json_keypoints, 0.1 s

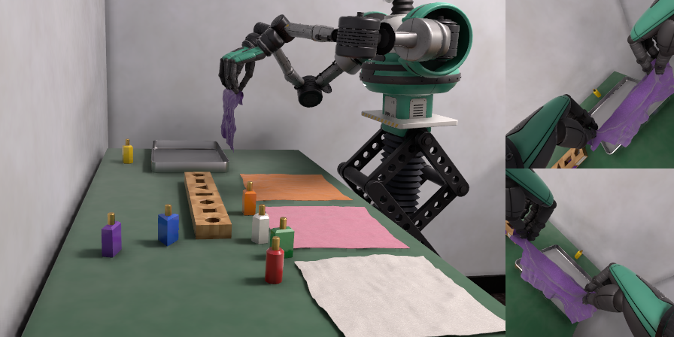R 515 -209 242, 10 4 -99, 97 21 11, 0, tips 15 43 125, 22 55 127, 4 51 127, -12 47 122, -28 49 109. L 521 -28 245, 12 -4 -99, -97 21 -13, 0, tips 13 -40 124, 22 -48 125, 2 -48 126, -12 -47 122, -28 -50 109. Base. Camera 767 1430 370, -20 -95 -24, -98 19 5
{"right": {"points": [503.5, -214.1, 361.0, 505.7, -211.5, 240.6, 525.2, -207.3, 242.7], "thumb": [14.6, 42.9, 125.5], "index": [21.9, 54.6, 126.7], "middle": [3.5, 51.1, 126.7], "ring": [-12.3, 47.1, 121.9], "little": [-28.0, 48.6, 108.7]}, "left": {"points": [506.6, -23.2, 364.1, 511.7, -25.8, 243.8, 531.0, -30.0, 246.4], "thumb": [12.8, -40.4, 124.3], "index": [21.5, -48.4, 125.1], "middle": [2.0, -48.0, 126.2], "ring": [-12.4, -47.2, 121.9], "little": [-28.1, -49.5, 108.7]}, "base": [0.0, 0.0, 0.000]}

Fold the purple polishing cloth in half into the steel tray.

{"right": {"points": [503.5, -214.4, 361.1, 505.7, -211.9, 240.7, 525.2, -207.7, 242.8], "thumb": [21.2, 86.7, 101.2], "index": [18.5, 28.8, 113.9], "middle": [5.2, 36.8, 118.7], "ring": [-12.3, 47.5, 121.8]}, "left": {"points": [506.5, -23.0, 364.1, 511.7, -25.4, 243.9, 531.0, -29.7, 246.4], "thumb": [20.6, -78.4, 103.1], "index": [18.2, -26.4, 113.4], "middle": [5.6, -35.7, 119.2], "ring": [-12.4, -47.8, 121.9], "little": [-27.9, -49.4, 108.7]}}
